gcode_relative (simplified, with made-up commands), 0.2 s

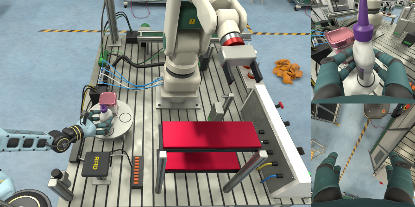R 505 -235 398, 0 0 -100, 0 100 0, 112, tips 19 -66 131, 19 66 131, -19 66 131, -19 -66 131. L 325 595 194, 87 31 -38, 34 -94 0, 35, tips 19 24 130, 19 -28 131, -19 -24 130, -19 27 131. Camera 245 68 922, 34 53 -78, 86 -50 3

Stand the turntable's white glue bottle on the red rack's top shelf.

T2 G91 G1 X7.6 Y-4.6 Z24.6 A0.0 B0.0 C0.0 S20.2
